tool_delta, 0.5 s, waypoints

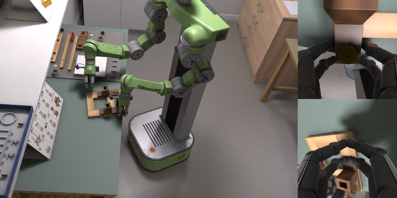R -216 1508 1371, 0 91 -41, 0 41 91, 0, tips 18 -7 143, 18 5 144, -18 6 143, -18 -5 143. L -17 1558 1237, -14 99 -3, -19 0 98, 42, tips 19 29 146, 18 -28 146, -18 -28 146, -18 29 146. Base. Camera 1579, 7 76 65, 100 -10 0

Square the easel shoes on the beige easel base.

R500500500500500500501t500498501i500502502m500503502r500497502 L523483503497500516485t500477493i500532487m500532487r500467488 B500500500
